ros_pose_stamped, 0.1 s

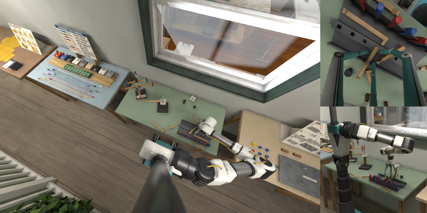R 379 -272 46, 0 0 -100, 0 100 0, 46, tips 0 -29 199, 25 15 199, -26 14 199. Base. Camera 36 13 1178, 35 15 -92, 39 -92 -1
pose: {position: {x: 0.3790, y: -0.2720, z: 0.0455}, orientation: {x: -0.002, y: -1.000, z: 0.001, w: 0.002}}
gripper: {position: 0.0459}
thumb: {thumb_x: 0.0000, thumb_y: -0.0292, thumb_z: 0.1994}
index: {index_x: 0.0252, index_y: 0.0151, index_z: 0.1991}
middle: {middle_x: -0.0258, middle_y: 0.0143, middle_z: 0.1992}
base: {forward: 0.0000, left: 0.0000, turn_left: 0.000}

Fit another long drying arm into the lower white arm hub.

pose: {position: {x: 0.3792, y: -0.2711, z: 0.0333}, orientation: {x: -0.002, y: -1.000, z: 0.000, w: 0.001}}
index: {index_x: 0.0252, index_y: 0.0152, index_z: 0.1991}
middle: {middle_x: -0.0259, middle_y: 0.0143, middle_z: 0.1991}
